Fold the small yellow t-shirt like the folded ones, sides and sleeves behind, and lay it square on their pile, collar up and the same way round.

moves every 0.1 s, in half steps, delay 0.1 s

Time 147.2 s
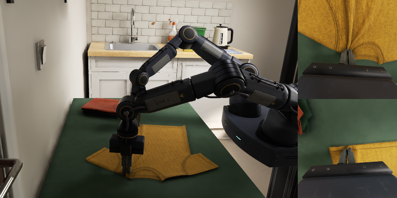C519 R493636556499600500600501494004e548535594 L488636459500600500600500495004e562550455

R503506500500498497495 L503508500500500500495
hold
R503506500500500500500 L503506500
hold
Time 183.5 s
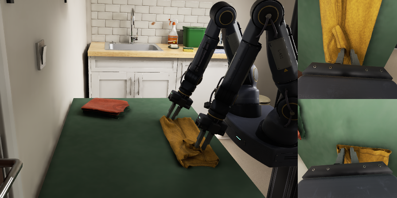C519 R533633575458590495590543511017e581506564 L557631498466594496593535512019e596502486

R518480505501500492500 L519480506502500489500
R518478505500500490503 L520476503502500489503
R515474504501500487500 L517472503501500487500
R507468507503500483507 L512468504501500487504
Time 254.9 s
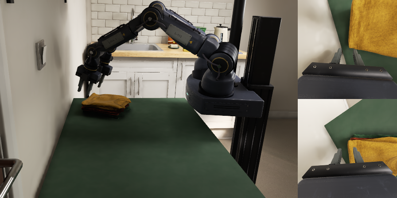C519 R432607623468595500593531480043e512508645 L424607586471595514593531480043e507513560

R537464501498500487507 L532466483496500488507
R542466500498500487500 L537466479498500487500
R546466502498500487508 L541466478498500487507
R552466500498500487500 L546468478498500487500
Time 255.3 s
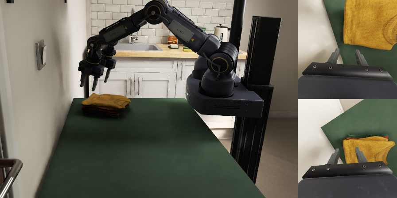C519 R440600623477597499595522479058e515502649 L431600582479597512595523480057e510507558

R554468501496500488507 L550468477496500488508
R559468500496500488500 L553466475496500488500
R558470503498500487500 L552468476496500488500e523468491
R539480500 L535480483499500491500e514482495
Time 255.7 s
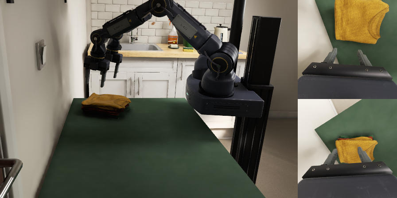C519 R451594624485599496597514479066e521496652 L441594577488599510597514479066e515499555

R514494500 Le503496500
L503500498
hold
hold
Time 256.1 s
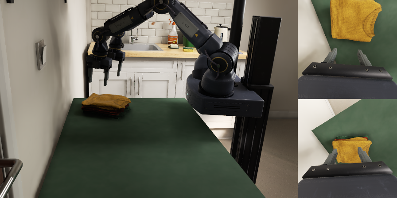C519 R454592624488599496597511479066e523493653 L444592576491599509597511479066e517496554

hold
hold
L501498502
hold
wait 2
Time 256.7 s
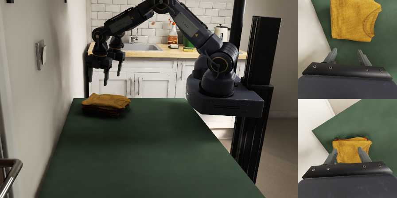C519 R454592624488599496597511479066e523493653 L444592576491599509597511479066e517496554

R520494501500500500503 L518496490500500500503
R539492500499500498508 L533492481499500498508
R554488501 L548488474
R559488500499500498505 L553488470499500498513
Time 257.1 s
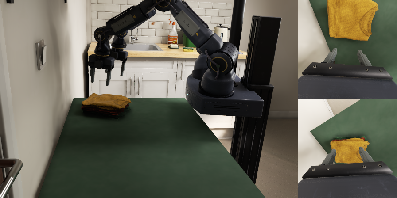C519 R459591624489599496597510479074e525491654 L448591574491599509597511479066e519493553

R564488504 L557488467500500497500
R567488502500500497506 L559488466500500497508
R573486503499500496500 L564488462
R576486503498500497506 L567486460498500497506
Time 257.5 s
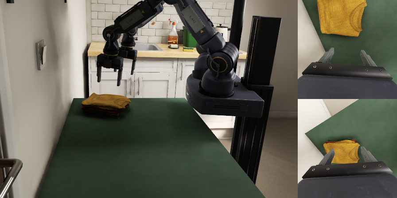C519 R472589624490599496597509479085e533485656 L460589567492599509597509479085e525486548

R578486504498500497500 L568486462
R580486502499500496506 L570486461499500496505
R577484502 L570486461e546472475
R577484502500500497505 L569486459499500496506
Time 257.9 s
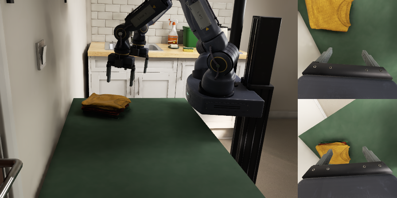C519 R488586625492600495597507479097e543478660 L474586559495599508597507479096e535479541

R576486503499500498500 L565486464
R571488504498500497504 L562486464498500497504
R566488503 L559488466
R560490502499500496504 L554490469500500497504
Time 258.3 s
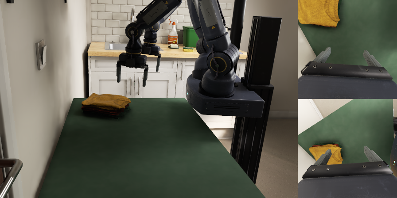C519 R503584626493600494598505478106e554474663 L487584551496600508598505479106e545473536

R554490501 L548490474500500497500
R547492501 L540492477
R530494501 L525494487
hold
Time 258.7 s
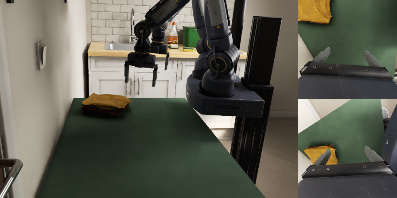C519 R514582626495600494598504478110e562471665 L496582546497600508598504479110e553470530

hold
hold
hold
hold
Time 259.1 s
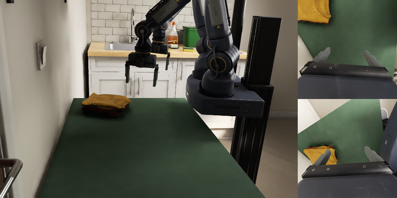C519 R514582626495600494598503478110e563471665 L496582546498600508598504479110e554470529

hold
hold
hold
hold
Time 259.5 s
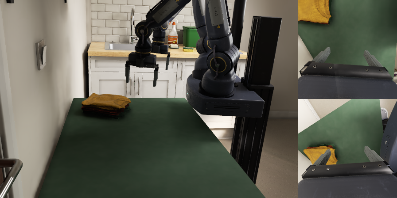C519 R514582626495600494598503478110e563471665 L496582546498600508598504479110e554470529

hold
hold
hold
hold
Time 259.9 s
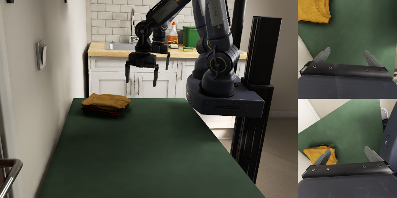C519 R514582626495600494598504478110e563471665 L496582546498600508598504479110e554470529

done
